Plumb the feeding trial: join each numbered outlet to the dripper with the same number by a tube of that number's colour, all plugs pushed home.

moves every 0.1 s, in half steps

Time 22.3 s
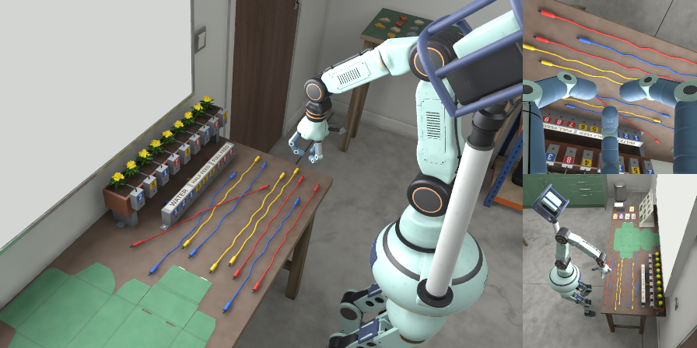C541 R551738552500600500437500422025t500477633i517510633m483510633e606623508

Rt500501500i499500500m501499500 B550504471
Rt500504498i494497497m506497497 B540504477
Rt500499502i502501502m498502502 B528503483
Rt500501501i503501501m497502501 B516501490
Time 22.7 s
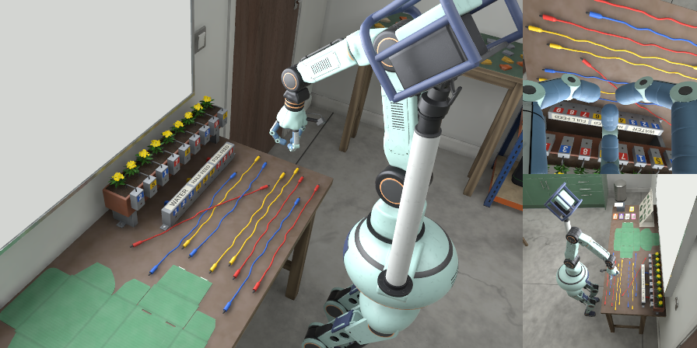C541 R537738563500600500432500427016t500481631i512507631m488507630e589623515

Ri504502502m496502502
hold
hold
hold
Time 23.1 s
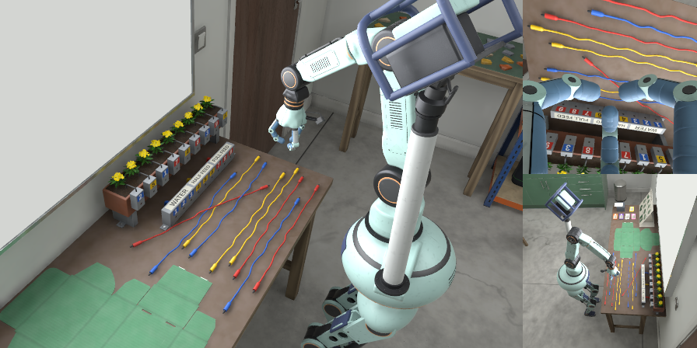C541 R538738564500600500431500427021t500481632i516509632m484509632e589623516

hold
hold
hold
hold
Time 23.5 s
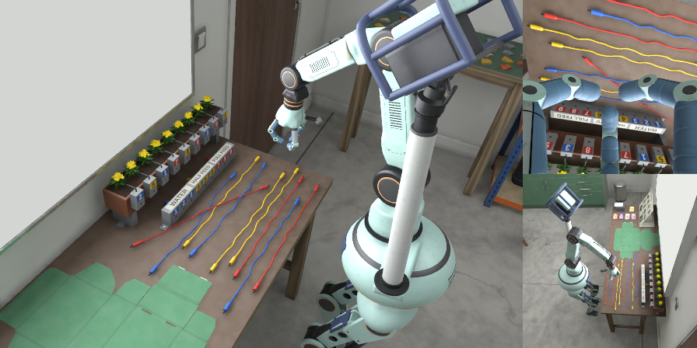C541 R537738564500600500431500427021t500481632i516509632m484509632e588623516

R500508500
R502520500e500520500
R504532499e503538495
R505542497e503550495
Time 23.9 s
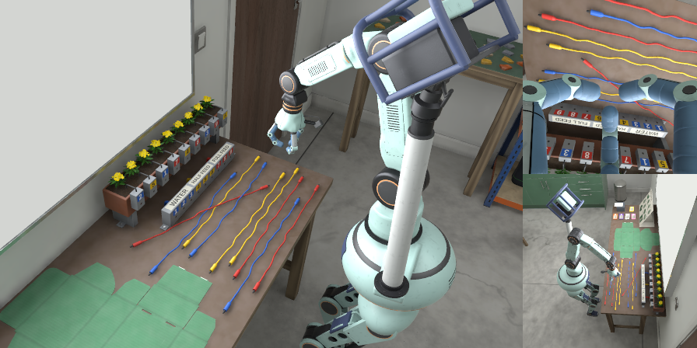C541 R537743564500600500431500427021t500481632i516509632m484509632e588627516

R502544498500500500500e500548498
R496546501e498546500
R497544503e500544500
R498536502e502540498
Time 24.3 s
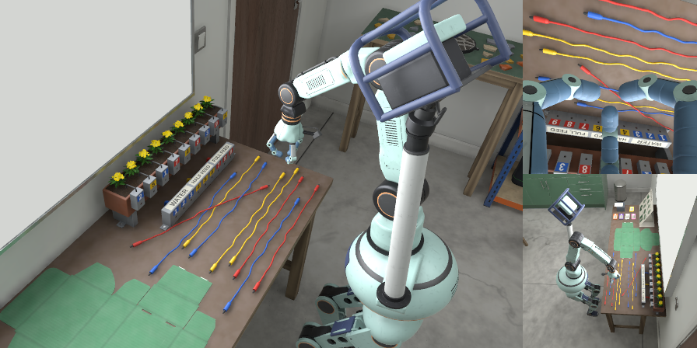C541 R538753563501600500431500427021t500481632i516509632m484509632e588637516

R500534500e503540497
R500536500e503540497
R498540500e502540498
R498542500e498540500
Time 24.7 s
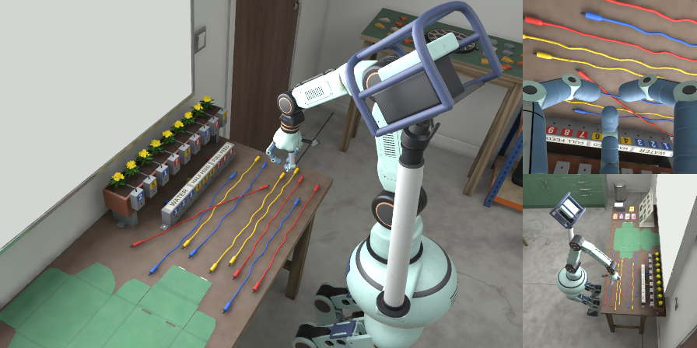C541 R537761564500600500431500427021t500481632i516509632m484509632e588646515

R498540500e500538500
R498540500e500538498
R500538500e500538498
R500538500e500538498
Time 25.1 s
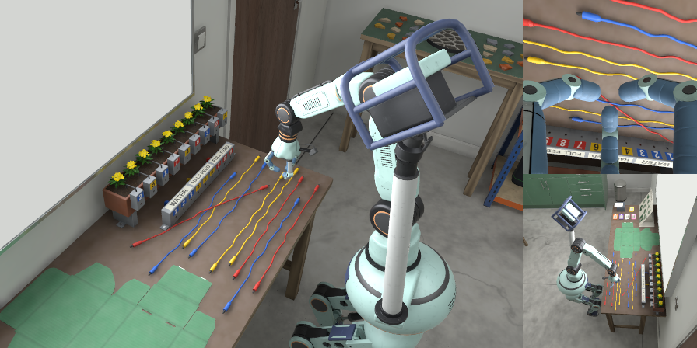C541 R537770564500600500431500427021t500481632i516509632m484509632e588655515

R500536500e502538498
R500532500e503538495
R500520500e505528493
R500508500500500502500
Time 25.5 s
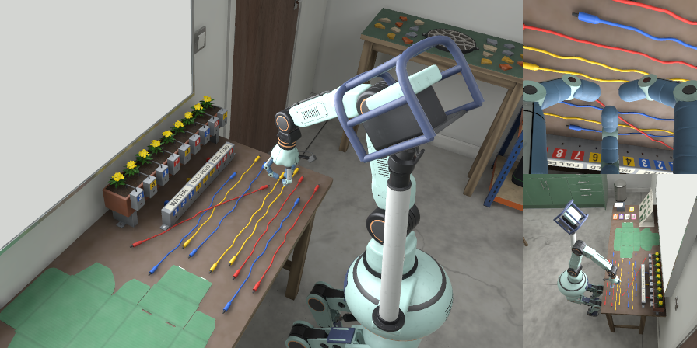C541 R537776564500600500431500427021t500481632i516509632m484509632e588663514

hold
hold
R500502500
hold
R498500498
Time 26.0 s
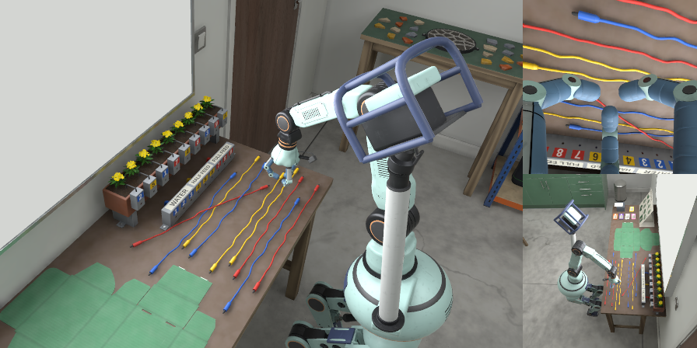C541 R537776564499600500431500427021t500481632i516509632m484509632e589663514

R488500490500494500500
R475502481502488500500
R461504470502476502500
R448504458501464504500
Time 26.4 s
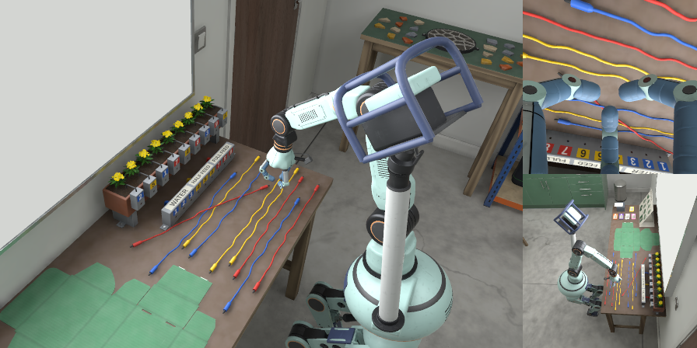C541 R532777560499600501439500421021t500481632i516509632m484509632e587663514

R435504449501454506500
R430506444504446507500
R428508442502440508500
R428510444500440508500
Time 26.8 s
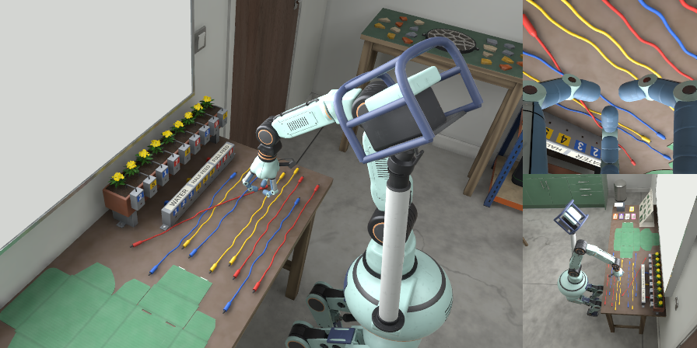C541 R517778548494600502474500403021t500481632i516509632m484509632e583664513

R426512445500440508500
R428514444500440508500
R430516444498440509500
R428518444496440509500
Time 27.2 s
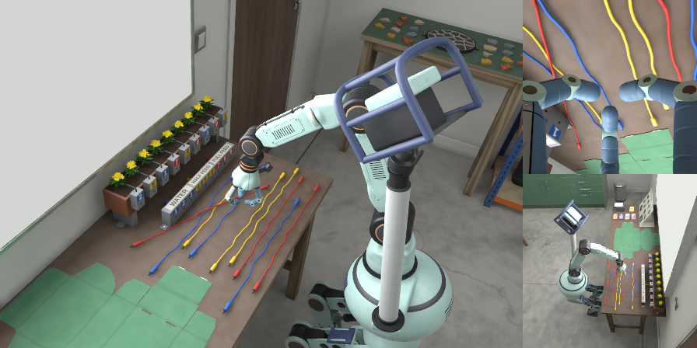C541 R501781535489599498520500402021t500481632i516509632m484509632e575667514

R429522446496440509500
R431526448495442507500
R433532447495444507500
R433538447495448507500
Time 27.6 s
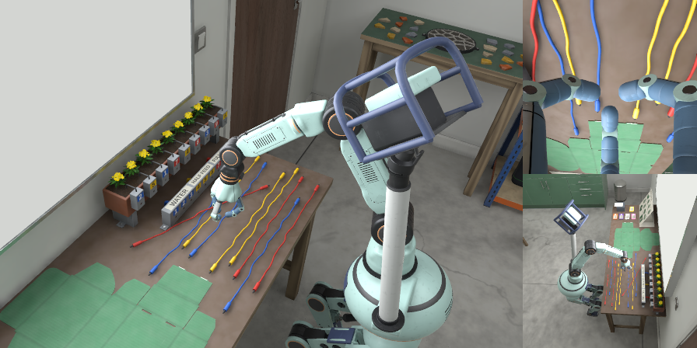C541 R486786523487599490561499420021t500481632i516509632m484509632e564674514

R438546452495458505500
R448550458497470505500
R460548468497484503500
R473542479498494502500
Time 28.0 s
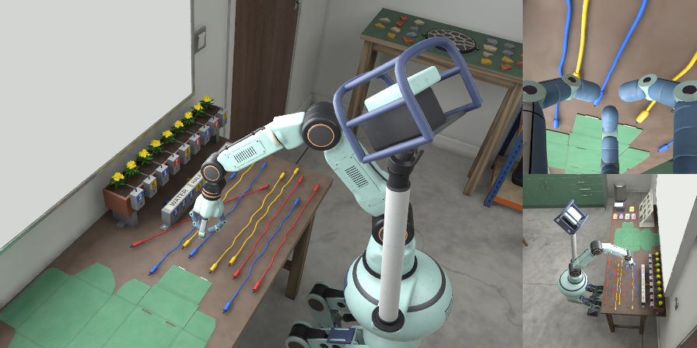C541 R474797513488598484578499437021t500481632i516509632m484509632e552683513

R485530487
R494518493
R498508498
hold
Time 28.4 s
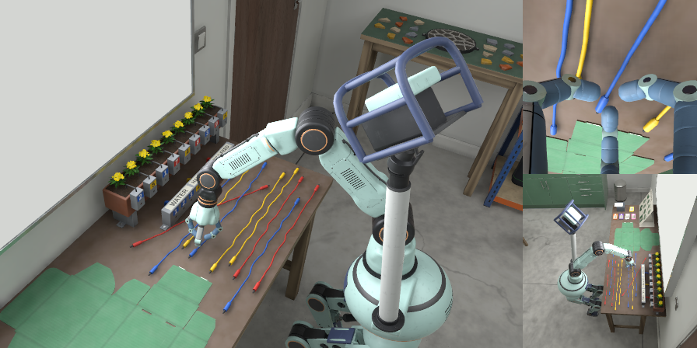C541 R472801511487598484578500438021t500481632i516509632m484509632e549686513

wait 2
R500500498
R501502494
R500504490
R499504488
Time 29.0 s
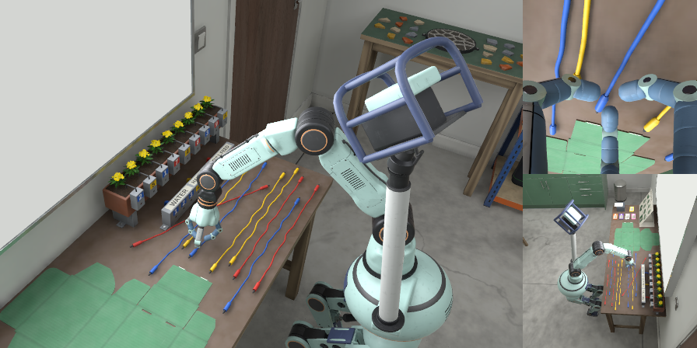C541 R472802510487598484578500438021t500481632i516509632m484509632e549686513

R500504490
R498504490500498500500
R497504488
R499504488
